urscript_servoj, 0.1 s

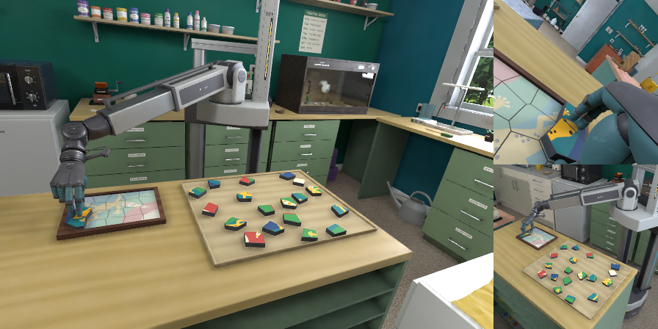R joints 35 75 237 54 -55 -81, 757 -326 36, 24 10 -97, 90 36 26, 51, tips 15 13 122, 23 81 123, 6 77 123, -8 29 67, -17 31 58. Torso joints 703. Base. Camera 1405 136 490, -92 0 -38, -4 100 9
servoj([0.6153, 1.3129, 0.237, 0.9376, -0.9676, -1.4199])
rq_move(116)
set_thumb([0.015, 0.013, 0.122])
set_index([0.023, 0.081, 0.123])
set_middle([0.006, 0.077, 0.123])
set_ring([-0.008, 0.029, 0.067])
set_little([-0.017, 0.031, 0.058])
set_torso([0.703])
set_base([0.000, 0.000, 0.0000])

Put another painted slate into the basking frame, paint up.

servoj([0.6092, 1.3377, 0.230, 0.8994, -0.9868, -1.3855])
rq_move(90)
set_thumb([0.015, 0.010, 0.122])
set_index([0.023, 0.086, 0.123])
set_middle([0.006, 0.085, 0.123])
set_ring([-0.009, 0.030, 0.071])
set_little([-0.018, 0.032, 0.066])
